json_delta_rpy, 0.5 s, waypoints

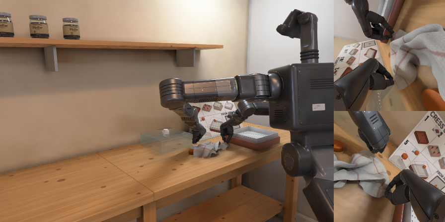R 400 200 732, 1 0 -100, 87 49 1, 0, tips 16 40 123, 17 54 124, 6 45 63, -10 43 56, -22 42 51. L 435 367 732, 45 20 -87, -43 90 -1, 0, tips 14 -41 126, 16 -53 126, 6 -44 74, -10 -40 66, -21 -39 60. Base. Camera -890 727 1156, 97 -15 -18, -16 -99 -2

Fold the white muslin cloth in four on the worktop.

{"right": {"position": {"x": -0.8, "y": -0.7, "z": 17.7}, "rotation": {"roll": -0.2, "pitch": 0.4, "yaw": 0.3}, "thumb": {"thumb_x": 0.2, "thumb_y": 7.9, "thumb_z": -2.8}, "index": {"index_x": 1.0, "index_y": -6.0, "index_z": -2.0}, "middle": {"middle_x": -0.1, "middle_y": -0.8, "middle_z": 0.7}, "ring": {"ring_x": -0.2, "ring_y": 0.4, "ring_z": -0.2}, "little": {"little_x": 0.4, "little_y": -0.1, "little_z": 0.0}}, "left": {"position": {"x": -0.9, "y": -1.0, "z": 17.5}, "rotation": {"roll": 0.4, "pitch": 0.2, "yaw": 0.0}, "thumb": {"thumb_x": 2.2, "thumb_y": -10.4, "thumb_z": -4.2}, "index": {"index_x": 2.1, "index_y": 11.0, "index_z": -3.9}, "middle": {"middle_x": 0.0, "middle_y": 0.7, "middle_z": -0.2}, "ring": {"ring_x": -0.1, "ring_y": 0.0, "ring_z": 0.0}, "little": {"little_x": 0.0, "little_y": 0.0, "little_z": -1.0}}, "base": {"forward": -0.1, "left": -0.1, "turn_left": 0.0}}
